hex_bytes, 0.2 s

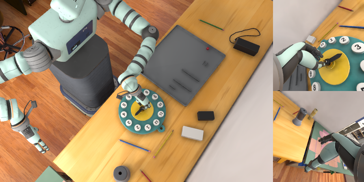R -396 936 171, 1 100 0, 54 -1 -84, 81, tips 13 -10 103, 18 89 104, 3 90 105. L 39 1100 381, 0 100 0, -84 0 54, 12, tips 12 -27 105, 20 -52 106, 5 -52 105. Base. Camera 1198, 1 92 39, 100 -1 0

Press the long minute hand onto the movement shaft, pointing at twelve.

80080080080080080000080080080080080080080080080074A8777E3800800800B1D80080E8008007EB8008007EF802800800800
